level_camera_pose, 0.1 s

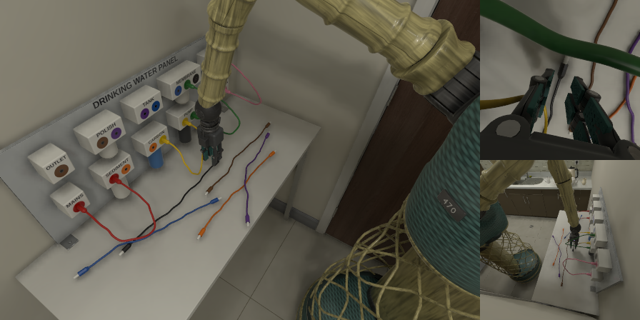R -75 803 780, 3 100 4, 83 0 -56, 30. Base. Camera 867, 3 72 69, 100 -4 0
R481701445503600504583500444030 B500500500

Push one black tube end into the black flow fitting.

R481706445503600504581500442027
